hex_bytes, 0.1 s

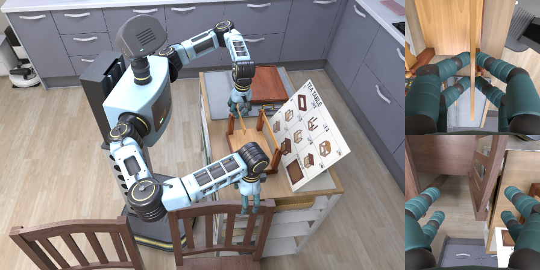R 139 855 472, 0 100 0, -16 0 99, 79, tips 19 -48 131, 19 47 131, -19 48 131, -19 -48 132. L 152 855 881, -1 100 1, -99 0 -17, 0, tips 19 8 130, 19 -7 131, -19 -7 131, -19 8 130. Base. Camera 1076, 0 75 66, 100 0 0

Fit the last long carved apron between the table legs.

8037FA8018008008004978008008008008008008008008008008008008A4822827800800800FFF800800800800800800800800800800800800800800800
